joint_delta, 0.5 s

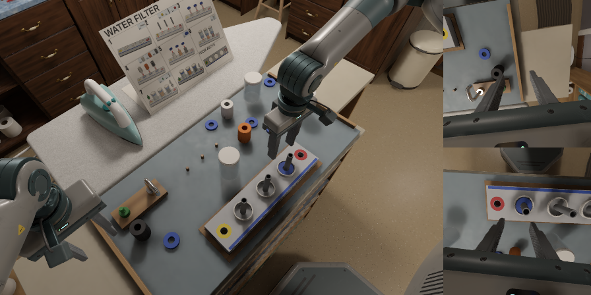R joints 103 31 -109 120 -86 74 -87, 500 -108 103, 0 0 -100, 10 99 0, 58. L joints 111 56 -111 100 -80 85 -138, 600 376 177, 0 0 -100, 0 100 0, 58. Torso joints 745. Base. Camera 304 285 738, 41 -37 -83, -70 -71 -3

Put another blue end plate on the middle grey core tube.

R502510506271559538363500 L500500500500500501500500 B500500500
